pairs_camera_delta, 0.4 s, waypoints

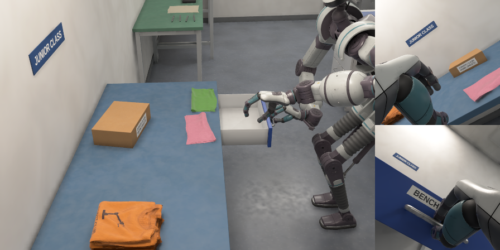R 483 -38 2383, -89 38 24, -45 -77 -44, 0, tips 21 45 152, 29 64 153, 7 63 153. L 298 -43 1850, -52 73 44, 85 46 25, 51, tips 21 -22 153, 30 -93 154, 6 -93 154. Base. Camera 1892, -4 -86 -51

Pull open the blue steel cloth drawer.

R: position x=+3 y=-2 z=+0 rotation rx=+0.1 ry=+0.0 rz=+0.1 thumb thumb_x=+0 thumb_y=+21 thumb_z=-8 index index_x=+0 index_y=-10 index_z=-4 middle middle_x=-1 middle_y=-9 middle_z=-4 | L: position x=+0 y=+0 z=+0 grip=+1 thumb thumb_x=+0 thumb_y=+0 thumb_z=+0 index index_x=+0 index_y=+0 index_z=+0
